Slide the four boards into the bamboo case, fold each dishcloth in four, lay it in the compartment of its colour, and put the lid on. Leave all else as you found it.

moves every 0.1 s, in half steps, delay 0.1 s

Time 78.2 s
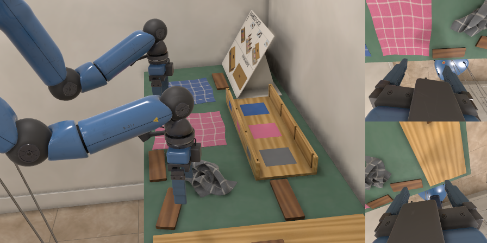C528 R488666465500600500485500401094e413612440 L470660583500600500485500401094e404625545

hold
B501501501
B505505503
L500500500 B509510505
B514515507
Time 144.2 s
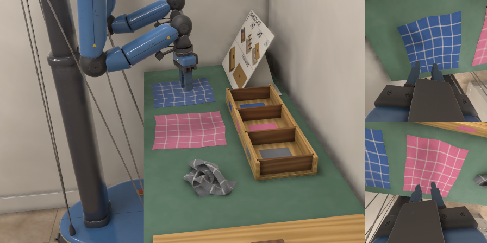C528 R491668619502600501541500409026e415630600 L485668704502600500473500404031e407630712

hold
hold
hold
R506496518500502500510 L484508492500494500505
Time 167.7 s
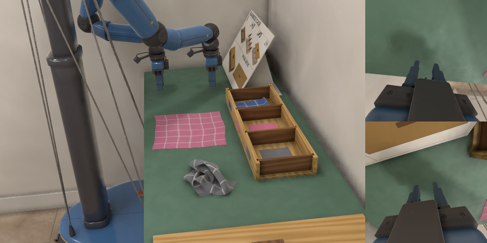C528 R517699694500600499501499400036e464621638 L460699694500600500502500400036e387628723

B498462500
B497456500
B497451500
B497447500
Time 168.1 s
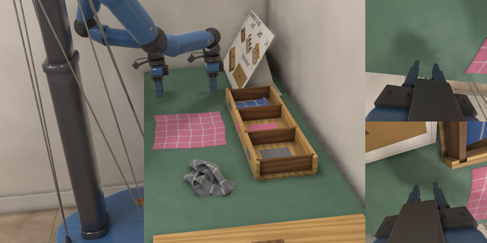C528 R517699675500600500501500400036e464621622 L460699675500600500502500400036e387628707

B497444500
B497443500
B497442500
B497443500
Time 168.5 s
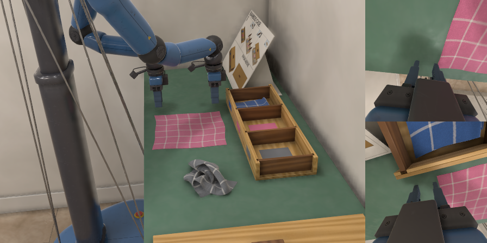C528 R518699650500600500501500400036e464621597 L461699650500600500502500400036e387628682

B496445500
B497449500
B497454500
B498460500
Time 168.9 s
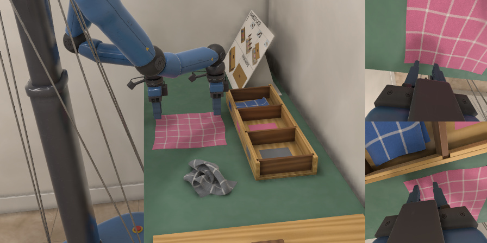C528 R518699625500600500501500400036e465621572 L461699625500600500502500400036e388628657

B498467500
B499475500
B499483500
B499492500
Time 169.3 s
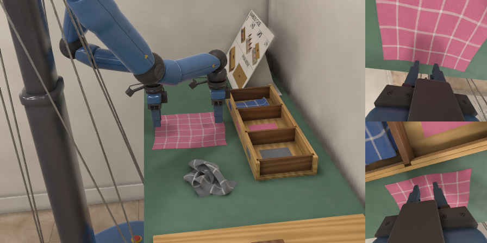C528 R518699612500600500501500400036e465621557 L461699611500600500502500400036e388628642

hold
hold
hold
hold
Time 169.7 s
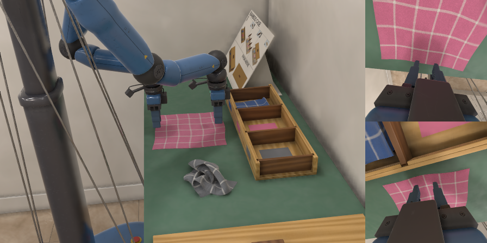C528 R518699611500600500501500400036e465621555 L461699611500600500502500400036e388628640

hold
hold
hold
hold
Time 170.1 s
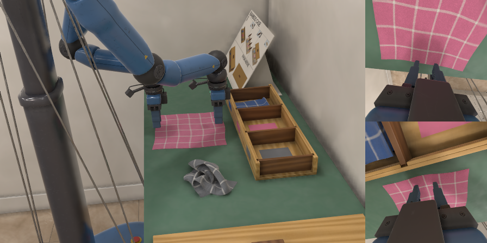C528 R518699611500600500501500400036e465621555 L461699610500600500502500400036e388628640

hold
hold
hold
hold
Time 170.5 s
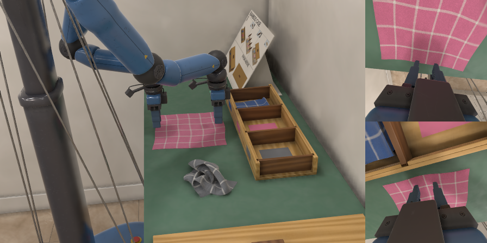C528 R518699611500600500501500400036e465621555 L461699611500600500502500400036e388628640

hold
hold
R506516508 L505516505
R513532514500498500500 L508532510
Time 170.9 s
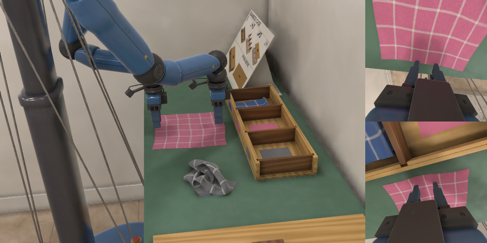C528 R518699611500600500501500400036e465621555 L461699611500600500501500400036e388628640

R512534509 L506534508
R505528503500498500464 L504528501500500500464
R500518500 L501516498
R498508499 L498506499
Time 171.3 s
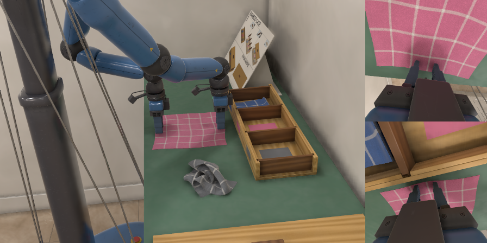C528 R520706613500600499502499400036e469616560 L462707612500600500502500400036e389629638

L498502499
hold
hold
hold
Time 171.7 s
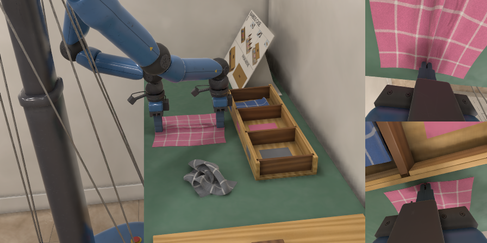C528 R520707613500600500502500400002e470616560 L462707612500600500502500400002e389629638

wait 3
R501500498 L499500502
R501484498 L499484502
R500468500 L500470500
R498468499 L500468500
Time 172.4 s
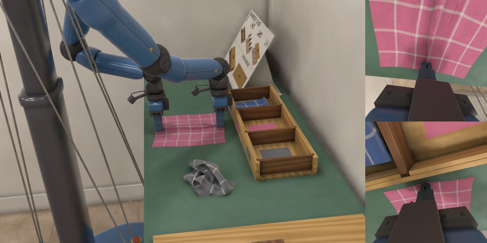C528 R520705613500600500502500400002e469617559 L462705612500600500502500400002e389629638

R498476499 L500474500
R500486500 L500486500
hold
R500500500
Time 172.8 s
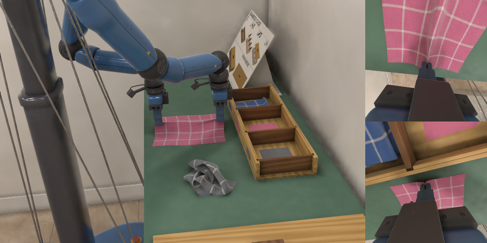C528 R520700613500600500502500400002e467619557 L462700612500600500502500400002e388628638

hold
hold
hold
R501500498
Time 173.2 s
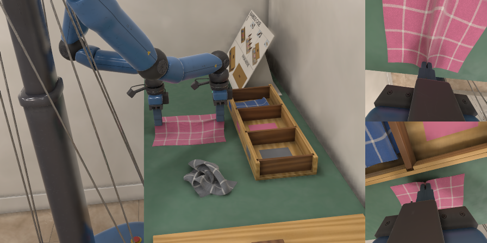C528 R520700613500600500502500400002e467619557 L462700612500600500502500400002e388628638

hold
R501500498
hold
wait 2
R500476515 L498474514
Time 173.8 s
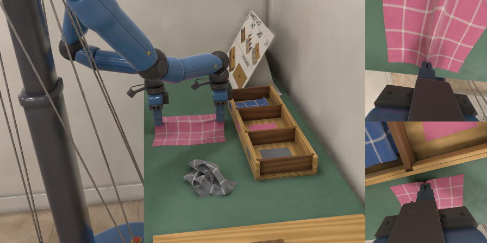C528 R520700613500600500502500400002e467619557 L462700612500600500502500400002e388628638

R500450533 L498448531
R500430546 L497432543
R499420551500502500500 L497422549
R500412554 L496416553500500500500
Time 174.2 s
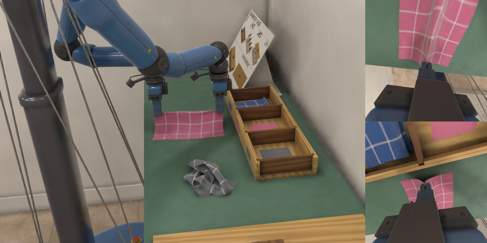C528 R520691619500600500502500400002e468617560 L462690618500600500502500400002e384627634

R500422548 L496424547
R500462515 L498462514
R502508476 L500508475
R504546447 L499544448500500500500
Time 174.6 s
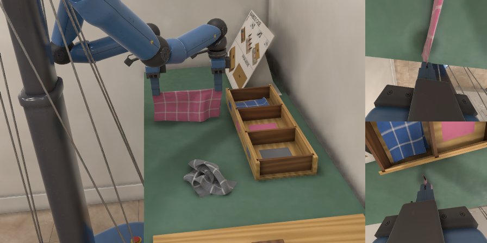C528 R520676627500600500501500400002e469612566 L461676626500600499502499400002e382627626

R502564436502500499500 L500564436
R502564436 L500566436
R503558443 L499558442
R501552451 L499552448
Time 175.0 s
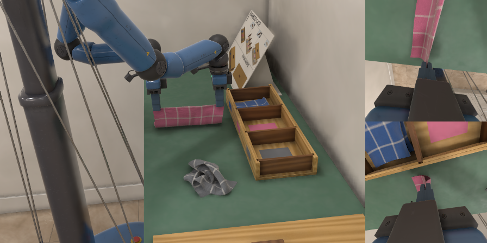C528 R520688615500600501501501400002e466620556 L462688614500600500502500400002e385627638

R503550451 L501552451
R503548451 L501550451
R502546453 L500548452
R500538463 L500538461
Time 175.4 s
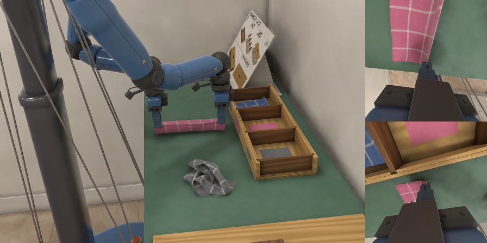C528 R521699603500600501501501400002e463624549 L462699603501600500502500400002e394630643

R501526473498500499534 L499526473500500500534
R501512488 L498514485
hold
R500498500
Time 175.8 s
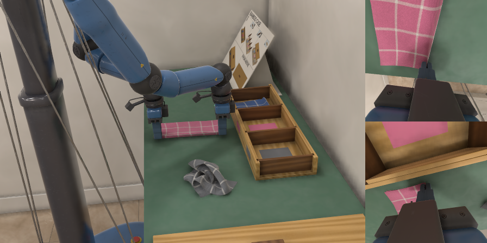C528 R521705597500600500501500400002e463625547 L462705596501600500502500400002e399631644

L500498500
hold
hold
hold
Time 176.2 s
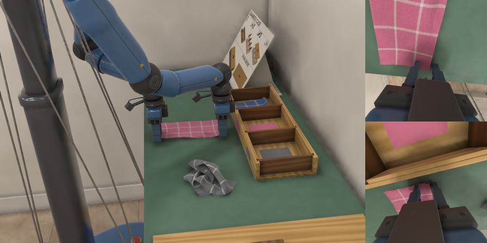C528 R521705597500600500501500400036e463625547 L462705596501600500502500400036e399631644

hold
R496476499502496501510 L502476507500504500510
R494456498502488499500 L505456514498510499500
R489468495501478498500 L508468525498522499500
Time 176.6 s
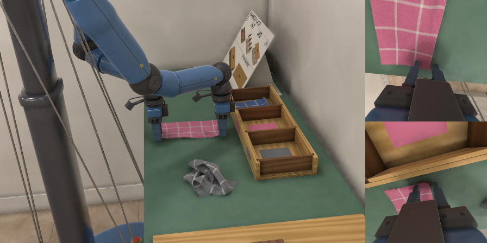C528 R521703597500600501503501400036e462626546 L462703597501600500500500400036e399631644

R483486493501470498500 L514486535499532498500
R480494491502466499500 L516494540499534498500
R481496493502464499500 L518498542499534498500
R481498493502464499500 L517498544499534498500
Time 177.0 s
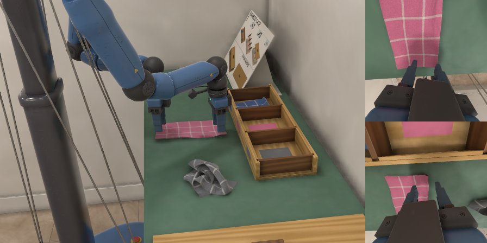C528 R517698596502600502524502403046e457629542 L465698604501600498479498402046e393630641

R483498493502466499500 L515496543499536498500
R482498491501466498500 L516496541499536498500
R481498493501464498500 L516496540499536498500
R481498493502464499500 L518496540501536496500
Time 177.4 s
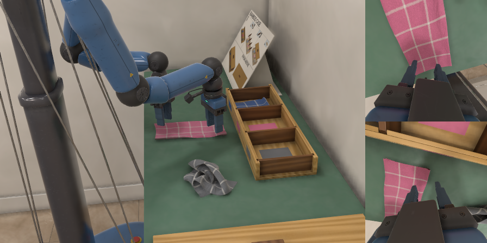C528 R513698594502600504549503413046e453631539 L469698613502600495454497411046e390630633

R483496493503466497500 L518498540501534496500
R481498495503466497500 L518498534499534498500
R478500498502466499500 L520498526499536498500
R477500502502466499500 L523500516499536498500
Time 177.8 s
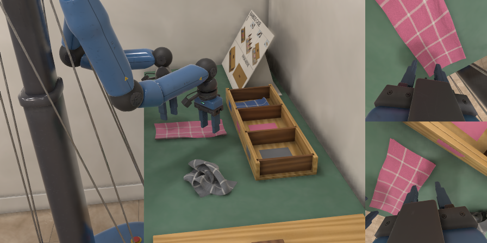C528 R509697593503600507571503430046e449633535 L473697622503600493432497427046e391631626

R476500506502466499500 L525502509499536498500
R473502507501466498500 L527500499499534498500
R473502509501464498500 L529502493499534498500
R472502511502464499500 L530502489499536498500
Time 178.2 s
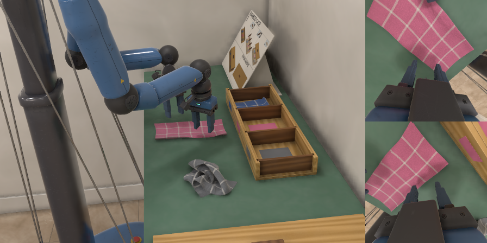C528 R503698594502600509587503451046e445634533 L478697624503600491415498448046e397632624

R470502511502466499500 L528502487498536499500
R470502511502466499500 L530502487499534498500
R472502513502466499500 L530502489499534498500
R474502512502468499500 L527500491499532498500
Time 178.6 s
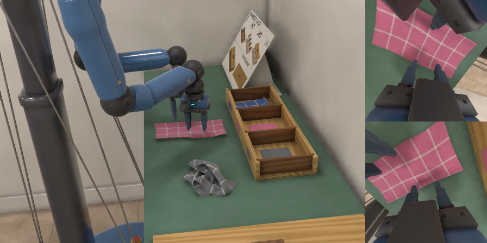C528 R497698596501599511597502477046e443634532 L485698621501599489404499473046e404634625

R477502508502472499500 L525500490499528498500
R481502508502478499500 L519502492498522499500
R486500505501486498500 L510502494498514499500
R493500502500494500500 L505500497
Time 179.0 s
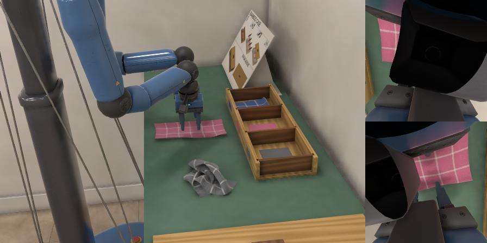C528 R492699599500599512600501498046e441635531 L490699619500599488400499495046e411635626

L502498501500502500500
R500498500500500500500
L500500500
hold
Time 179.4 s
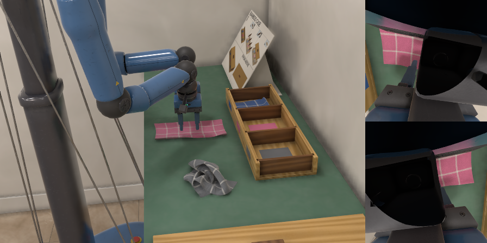C528 R491699599499599512600500501046e440635530 L491698619500599488400499498046e411635626

hold
R500518494 L497516503
R497534489 L496534507
R498536493 L497536505
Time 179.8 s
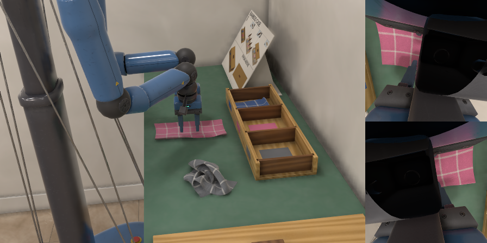C528 R491701598499599512600500501046e440635530 L491701620500599488400499498046e411635626

R501530498500500500460 L499528502501502498460
R500518500500500500460 L500518500501502498460
R500508500500500500490 L500508500500500500460
R498504499500500500490 L500506500
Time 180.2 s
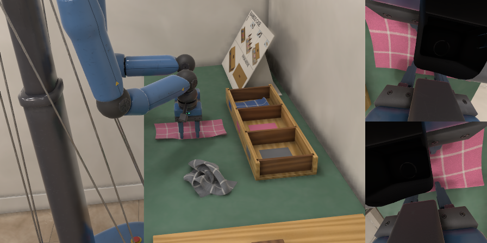C528 R491706598500599512600500501046e440635530 L491706620500599488400500499046e411635626

R500504500500500500490 L500506500500500500490
R500504500500500500490 L500506500500500500490
R500504500500500500490 L498506499499500502490
R500504500500500500490 L498506499499500502490
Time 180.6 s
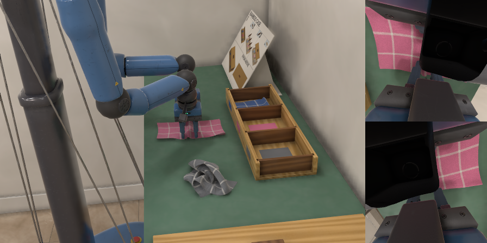C528 R491706598500599512600500501031e440635530 L491706620500599488400500499028e412635626

R501504498499500502490 L498506499500500500490
R501504498499500502490 L498506499500500500490
R500504500500500500490 L498506501498500499492
L498506501498500501491
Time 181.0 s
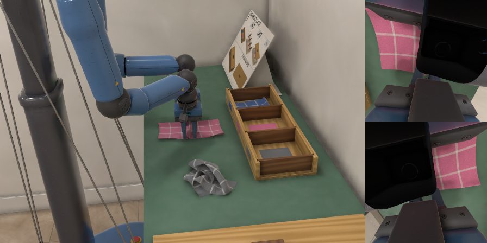C528 R491706598500599512600500501026e440635530 L491706620500599488400500499012e412635626

R500502500 L500502500499500502495
R500486500 L500488500
R500470500 L500472500
R500468500500500500490 L498468499
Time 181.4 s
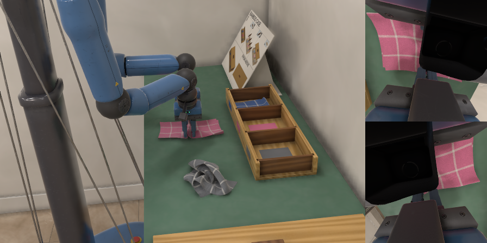C528 R491704598500599512600500501016e440635530 L491704620500599488400500499004e412636626

R499476498500500500484 L498476499
R499486498 L498486499
hold
hold
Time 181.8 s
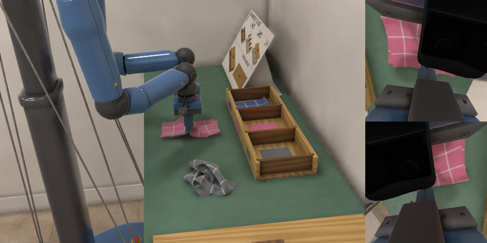C528 R491700597500599513600500501003e440635529 L490700620500599488400500499004e411635626

hold
hold
hold
R505468497500500494500 L507468498500500492500
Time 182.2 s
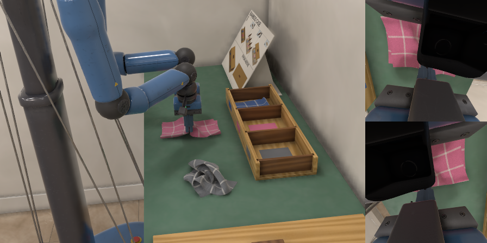C528 R491700598500599512600500501003e440635529 L490700620500599488400500499004e411635626

R515436491500500485500 L515436491502500484500
R530420481500500477500 L527420482502498476500
R547418471502498469500 L544418472502498469500
R564432461501496465500 L562432462500498467500
